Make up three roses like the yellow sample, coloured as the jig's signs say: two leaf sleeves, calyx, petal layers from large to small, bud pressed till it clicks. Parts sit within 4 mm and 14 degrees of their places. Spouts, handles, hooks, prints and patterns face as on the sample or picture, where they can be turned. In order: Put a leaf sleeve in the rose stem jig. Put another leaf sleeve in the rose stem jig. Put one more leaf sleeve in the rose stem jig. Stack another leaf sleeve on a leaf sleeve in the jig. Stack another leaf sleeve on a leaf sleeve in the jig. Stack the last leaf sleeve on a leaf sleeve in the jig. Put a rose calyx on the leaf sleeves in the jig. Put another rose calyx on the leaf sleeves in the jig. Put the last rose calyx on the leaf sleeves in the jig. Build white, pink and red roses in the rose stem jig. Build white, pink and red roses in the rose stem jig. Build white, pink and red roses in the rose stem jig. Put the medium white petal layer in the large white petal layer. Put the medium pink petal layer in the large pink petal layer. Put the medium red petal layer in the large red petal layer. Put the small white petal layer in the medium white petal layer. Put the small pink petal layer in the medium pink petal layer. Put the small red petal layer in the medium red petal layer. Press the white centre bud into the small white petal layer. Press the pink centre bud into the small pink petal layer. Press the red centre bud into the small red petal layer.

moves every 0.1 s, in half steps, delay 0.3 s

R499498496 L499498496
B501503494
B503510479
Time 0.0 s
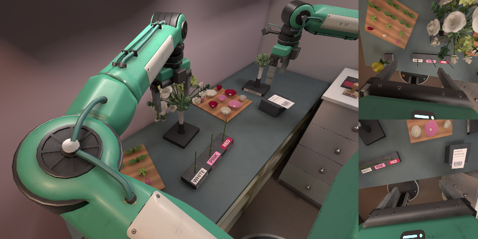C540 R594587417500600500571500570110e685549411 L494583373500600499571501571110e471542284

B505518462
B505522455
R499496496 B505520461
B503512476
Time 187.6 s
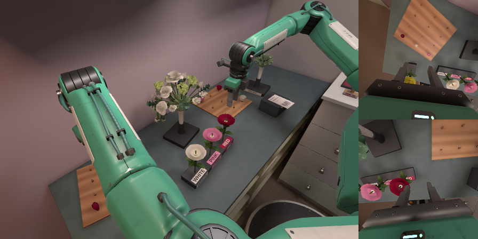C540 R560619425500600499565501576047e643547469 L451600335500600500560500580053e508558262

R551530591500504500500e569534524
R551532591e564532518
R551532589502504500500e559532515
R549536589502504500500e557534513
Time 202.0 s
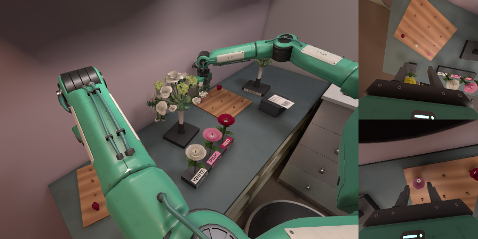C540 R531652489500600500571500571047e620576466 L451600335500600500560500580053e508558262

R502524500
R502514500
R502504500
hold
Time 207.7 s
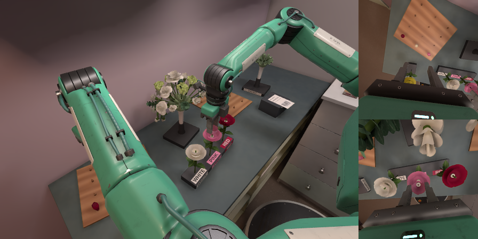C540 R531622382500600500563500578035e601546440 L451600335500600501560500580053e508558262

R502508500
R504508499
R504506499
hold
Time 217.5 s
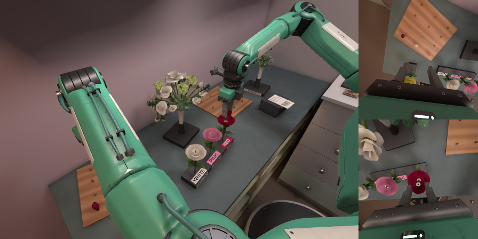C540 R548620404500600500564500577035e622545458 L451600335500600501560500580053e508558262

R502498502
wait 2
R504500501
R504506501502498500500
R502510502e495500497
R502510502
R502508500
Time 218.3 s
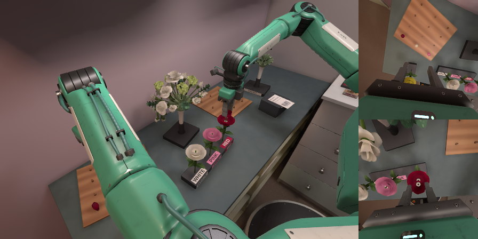C540 R549620404500600500563500578035e622545458 L451600335500600500560500580053e508558262

R504510499
R504510501
R502510502
R502510502
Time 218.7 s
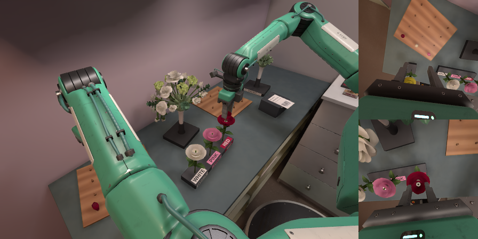C540 R549622404500600500563500578035e621545458 L451600335500600501560500580053e509558262

R502510502
R502506502
R502502502
hold
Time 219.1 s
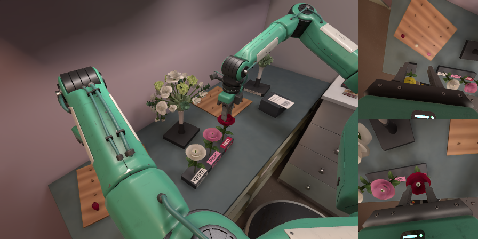C540 R549625404500600500563500578035e621546458 L451600335500600501560500580053e508558262

hold
R504500501500500500512
hold
hold
hold
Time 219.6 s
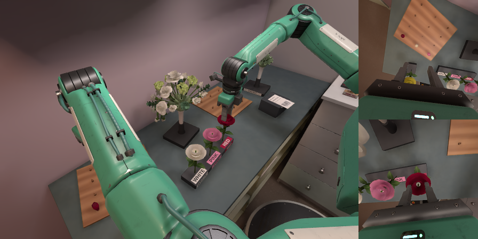C540 R549625404500600500563500578044e621547458 L451600335500600501560500580053e508558262

R504486501 L502504502500498500500
R509464507 L497520509500494500500
R524452525 L494546513500488500478
R553460550e566486532 L490574514500480500500
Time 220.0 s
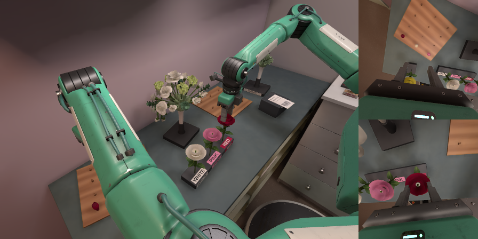C540 R549625404500600500563500578047e621546458 L451601335500600501560500580053e508558262

R574476571e590496544 L490596512500474500500
R582490580e599508547 L491602509500472500500
R582500582e598520545 L490604504500472500500
R582506580e602524541 L488604498500472500500
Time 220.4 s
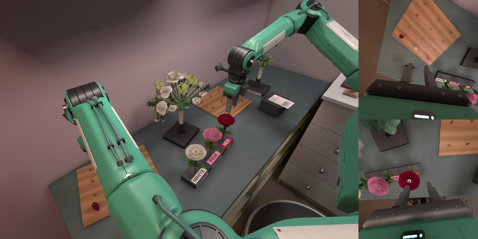C540 R558617414500600500563500578047e634544464 L449616338500600500548500588031e506564265

R582510580e601530535 L489600494500474502500
R582512580e604534530 L493592493500476502500
R579512577e601534522 L497574492500480500500
R574514569 L499552496
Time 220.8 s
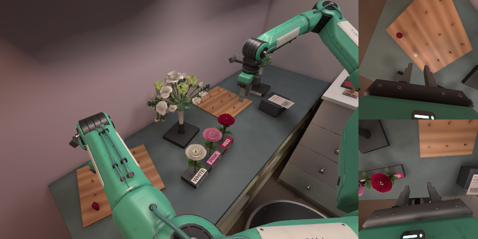C540 R575618431500600500563500578047e657549473 L446638338500600500529500596031e505574266

R560512557 L500528498500496500500
R543508542 L502510498
R526504524
R511502508
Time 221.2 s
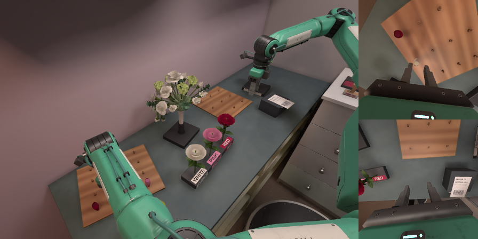C540 R590621446500600500563500578047e678556477 L445651337500600500520500598031e504579267

hold
hold
hold
hold
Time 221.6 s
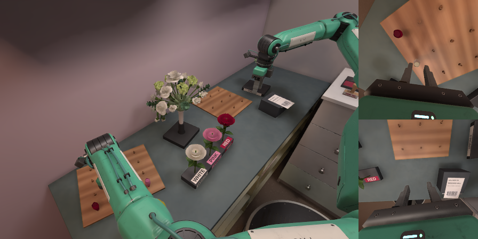C540 R594622450500600500563500578047e682559478 L445651337500600500520500598031e504579267

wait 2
R500498498
hold
R502498498
hold
L502500500
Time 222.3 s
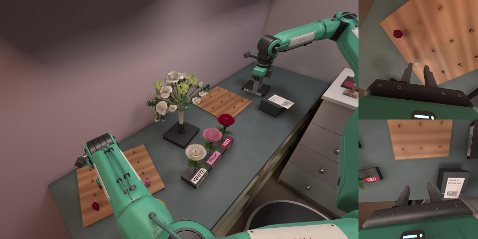C540 R593622449501600500563500578047e681559478 L445651337500600500520500598031e504579267

L499512496
L499526492500500502500
L501532492
L501528496
L502518498e499508508
L502506500e499502508
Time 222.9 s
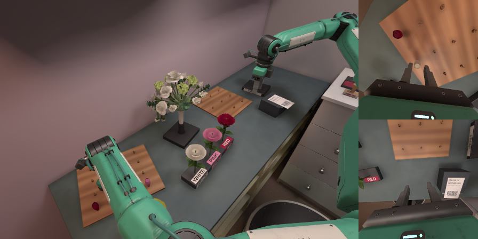C540 R593622449500600500563500578047e682559478 L445655336500600500520500598031e504582266

Le499500508
hold
L502498500500500500484
hold
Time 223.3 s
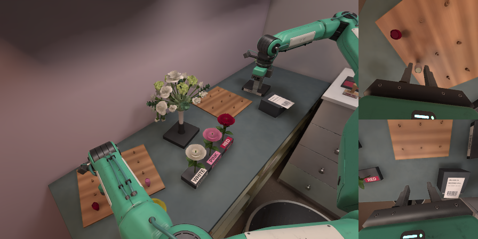C540 R593622449500600500563500578047e682558478 L445659336500600500520500598031e504582267

hold
hold
L502490498
L502472498500500500496
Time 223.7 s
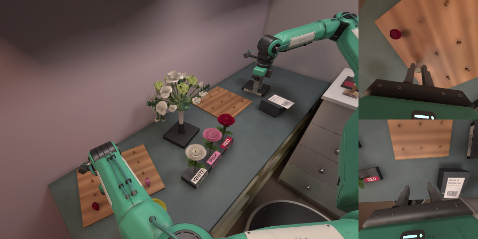C540 R593622449500600500563500578047e682559477 L445659336500600500520500598018e504582267

L506452501500502500500
L520436509500504500500
L537428516500508500500e503462495
R502498498500500502500 L557426525500514500500
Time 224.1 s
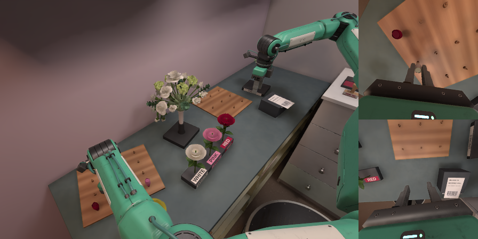C540 R593622449501600500563500578047e682559477 L445654336500600500521500598018e504580266

L569428529500516500500
R502498500 L578434530500518500500
L581438528500518498500
L585442527500518498500
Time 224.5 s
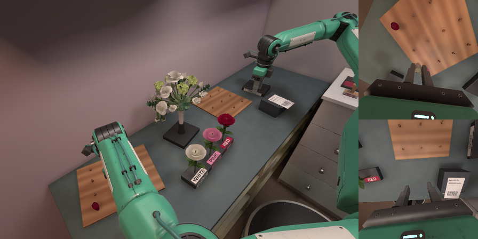C540 R593622449500600500563500578047e682559477 L456639341499600500529500596018e505572263

L587448527500518500500e504472501
L590450528500518500500e505470505
L592454528500518498500e504476510
L593458526500518498500e504478512
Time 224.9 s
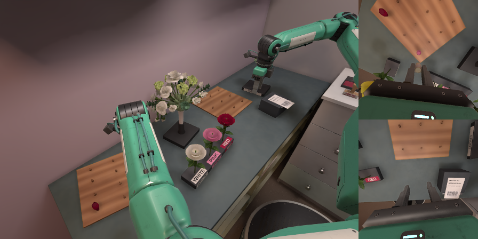C540 R593622449500600500563500578047e682559478 L473626348499600500542501591018e507566261

L595462525500518498500e504476512
L597468527500518500500
L593478526500516500500
L585496523500514498500
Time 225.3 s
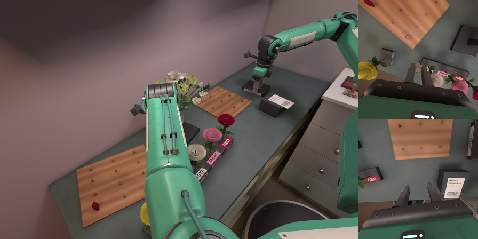C540 R593622449500600500563500578047e682559478 L493618354499600500554500584018e508560262

L566512518502510498500
L538522510
L515520504
L504510499
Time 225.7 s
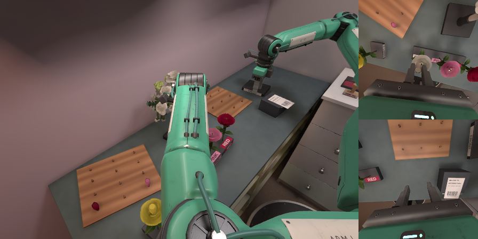C540 R594622449500600500563500578047e682559478 L511616360499600500562500578018e508559267

hold
hold
hold
hold
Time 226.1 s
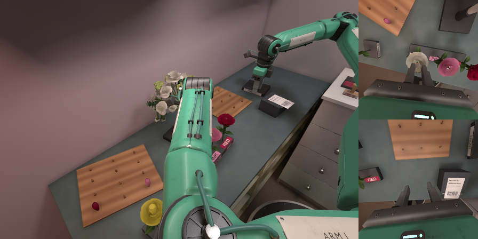C540 R593622449500600500563500578047e682559478 L512619360500600500562500578018e507560267

L500498498
L499498496
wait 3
L502500498500502500500
L504504497498502500500
L503508495
L501510496e501498504
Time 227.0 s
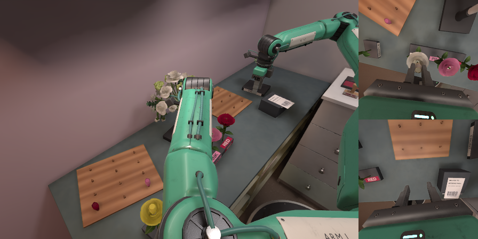C540 R593622449500600500563500578047e682559478 L512619360500600500562500578018e507560267

L502510498
L502508498
L502510498
L502510498
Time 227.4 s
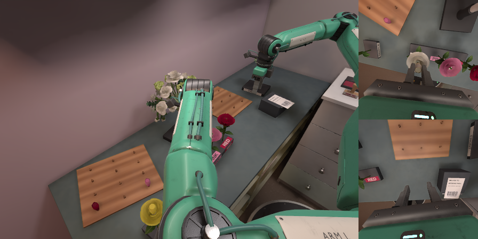C540 R593622449500600500563500578047e682559478 L512621360500600500563501578018e507560267

L502510498
L502508498
L502512498
L502516500
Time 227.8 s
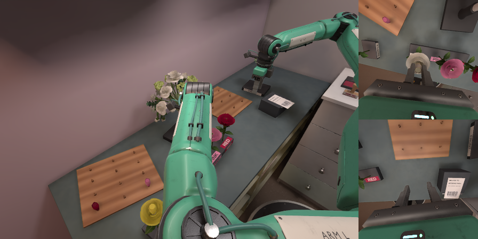C540 R593622449500600500563500578047e682559478 L513623360500600500563501578018e507561267

L502520500
L502524500
L502528500
hold
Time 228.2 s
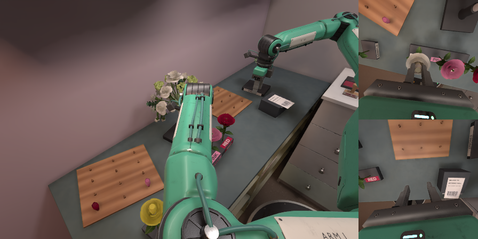C540 R594622449500600500563500578047e682559478 L512623360499600500563500578018e507561267

L500500500
hold
hold
hold
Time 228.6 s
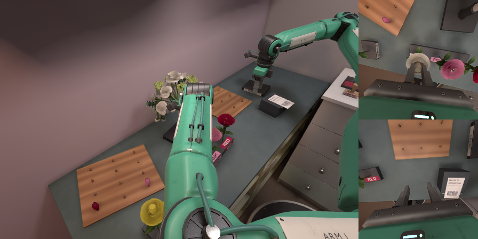C540 R594622449500600500563500578047e682559478 L512623360499600500563501578018e507561268

hold
hold
L504498497
L504494497
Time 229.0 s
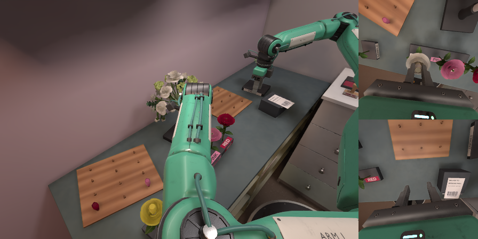C540 R593622449500600500563500578047e682559478 L512623360500600500563500578018e507561267

hold
hold
L502498498
hold
hold
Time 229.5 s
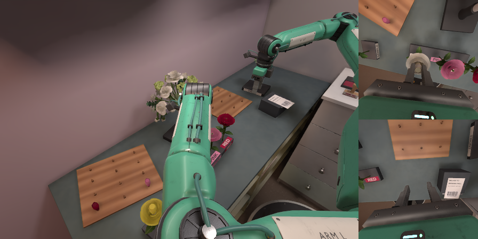C540 R593622449500600500563500578047e682559478 L512623360500600500563500578018e507561267

hold
L502498498500500500513
hold
hold
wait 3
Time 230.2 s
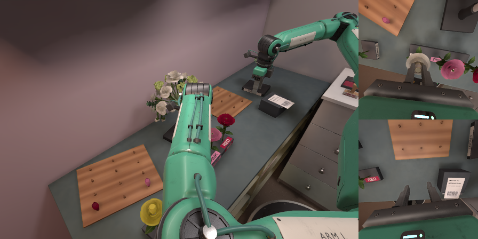C540 R593622449500600500563500578047e682559478 L512623360500600500563500578018e507561267

L502496498
L502478498
L500456498
L474450492500494500500
L445458482500486500500
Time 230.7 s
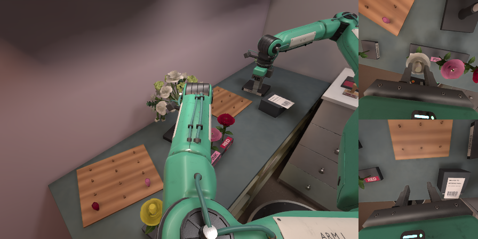C540 R593622449500600500563500578047e682559478 L512623360500600500563500578031e507561267

L421488476500480500500
L411520476500478500500e498514486
L411544476500478500500e496522488
L417554477500476500500e495528493
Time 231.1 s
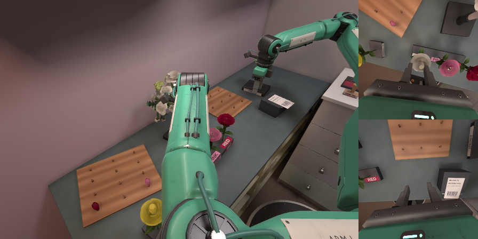C540 R594622449500600500563500578047e682559478 L505614357500600500557500582031e508559264

L422560478502476500500e493534495
L426566479500478502500e492536501
L430570481500478502500e491536509
L436574482500478500500e493536509
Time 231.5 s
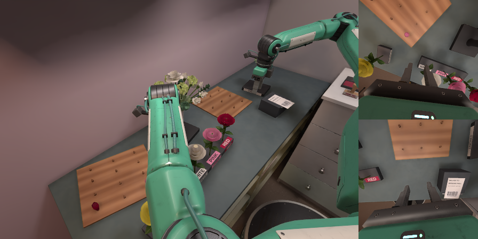C540 R593622449500600500563500578047e682559477 L486624352501600500542500591031e507565262

L449574486502478500500e493538509
L462572490500482502500e494534513
L477554494500488502500e496524513
L491536495
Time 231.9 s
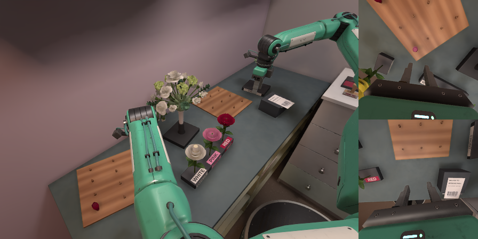C540 R593622449500600500563500578047e682559477 L471640348501600500527500596031e505573263

L500518498
hold
hold
hold
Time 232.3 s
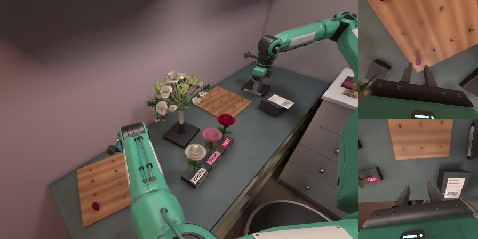C540 R593622449500600500563500578047e682559477 L467651347501600500520500598031e505576264

hold
hold
L502498500
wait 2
L500516500
L498532500
L498538500
L500530500
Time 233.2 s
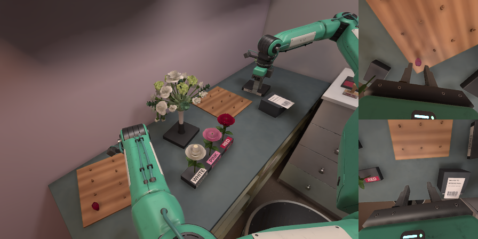C540 R593622449500600500563500578047e682559477 L467651347500600500520500598031e505577264

L502516500
L502506498
hold
L502498498
